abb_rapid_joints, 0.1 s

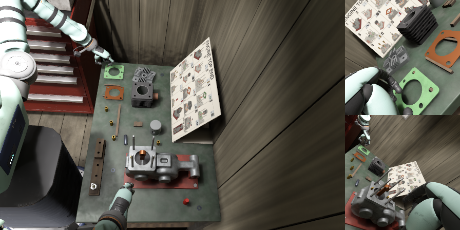R joints 60 41 7 112 136 -133 40, 475 -183 1083, 8 19 -98, 38 90 20, 50, tips 13 -3 105, 13 82 105, 5 36 62. L joints 84 130 -122 117 143 -8 -49, 312 530 829, 3 -2 -100, -100 6 -3, 17, tips 13 -19 90, 14 -60 91, 5 -37 62. Torso joints 188. Base. Camera 512 -331 1797, 12 51 -85, 99 -2 13
T_ROB_R: MoveAbsJ [60.0,41.5,7.2,111.6,135.7,-133.1,39.8], vmax, fine, tool0;
T_ROB_R: g_MoveTo 49.6;
T_ROB_R: Set_thumb [12.9,-3.3,104.7];
T_ROB_R: Set_index [12.8,81.5,105.1];
T_ROB_R: Set_middle [5.4,36.3,62.3];
T_ROB_L: MoveAbsJ [83.7,130.4,-121.9,117.5,143.1,-8.4,-49.2], vmax, fine, tool0;
T_ROB_L: g_MoveTo 17.3;
T_ROB_L: Set_thumb [13.3,-18.7,90.1];
T_ROB_L: Set_index [13.9,-60.4,91.5];
T_ROB_L: Set_middle [5.0,-36.8,62.0];
Set_torso [188.4];
Set_base [0.0,0.0,0.0];

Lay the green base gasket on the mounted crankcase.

T_ROB_R: MoveAbsJ [59.4,41.4,7.6,111.1,136.6,-133.2,38.7], vmax, fine, tool0;
T_ROB_R: g_MoveTo 49.3;
T_ROB_R: Set_thumb [12.8,-2.4,104.7];
T_ROB_R: Set_index [12.8,81.7,105.0];
T_ROB_R: Set_middle [5.4,36.3,62.4];
T_ROB_L: MoveAbsJ [88.0,129.4,-128.4,114.0,142.8,-6.8,-49.5], vmax, fine, tool0;
T_ROB_L: g_MoveTo 17.4;
T_ROB_L: Set_thumb [13.3,-18.6,90.1];
T_ROB_L: Set_index [13.9,-60.6,91.1];
T_ROB_L: Set_middle [5.0,-36.9,61.9];
Set_base [0.0,0.1,0.0];
